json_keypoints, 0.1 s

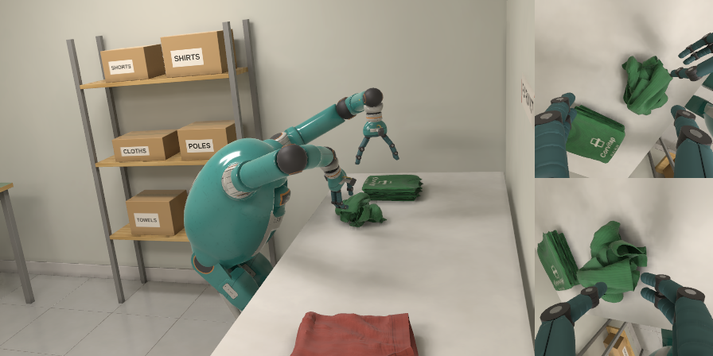R 408 7 114, 16 51 -84, -30 -79 -54, 46, tips 0 -32 145, 12 31 147, -12 31 146. L 510 121 240, 1 1 -100, -91 -41 -1, 126, tips 0 75 146, 12 -74 147, -12 -74 146. Base. Camera 869 -2011 809, -34 90 -27, 94 33 -11
{"right": {"points": [389.1, -54.7, 215.2, 418.2, 32.6, 131.5, 398.3, -19.2, 96.4], "thumb": [0.0, -31.8, 145.3], "index": [11.5, 30.8, 146.6], "middle": [-11.5, 31.1, 146.5]}, "left": {"points": [509.5, 120.6, 360.0, 443.5, 91.6, 239.4, 576.9, 151.3, 240.5], "thumb": [0.0, 75.2, 145.7], "index": [11.5, -74.4, 146.8], "middle": [-11.5, -74.2, 146.2]}, "base": [0.0, 0.0, 0.000]}

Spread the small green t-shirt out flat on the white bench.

{"right": {"points": [385.0, -45.9, 199.0, 412.4, 45.7, 119.1, 396.1, -7.0, 81.2], "thumb": [0.0, -32.7, 146.0], "index": [11.5, 30.6, 146.4], "middle": [-11.5, 31.6, 147.1]}, "left": {"points": [509.6, 120.7, 359.8, 443.6, 91.6, 239.3, 576.9, 151.3, 240.4], "thumb": [0.0, 74.5, 145.7], "index": [11.5, -73.6, 146.0], "middle": [-11.5, -73.8, 146.4]}, "base": [-0.1, -0.1, 0.000]}
